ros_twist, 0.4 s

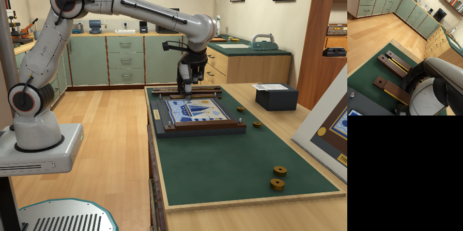R 615 48 30, 1 0 -100, -1 100 0, 39, tips 21 36 176, 33 97 178, 9 96 178, -14 57 94, -30 55 84. Base. Camera 428 -999 346, 12 93 -36, 99 -13 1

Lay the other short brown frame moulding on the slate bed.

twist: {linear: {x: 0.000, y: 0.000, z: 0.000}, angular: {x: 0.00, y: 0.00, z: 0.00}}
gripper: {position: 0.015}
thumb: {thumb_x: 0.001, thumb_y: 0.018, thumb_z: -0.003}
index: {index_x: -0.001, index_y: -0.008, index_z: -0.002}
middle: {middle_x: 0.000, middle_y: -0.009, middle_z: -0.004}
ring: {ring_x: 0.000, ring_y: 0.000, ring_z: 0.000}
little: {little_x: 0.000, little_y: 0.001, little_z: -0.002}
cmd_vel: {linear: {x: 0.000, y: 0.000}, angular: {z: 0.000}}
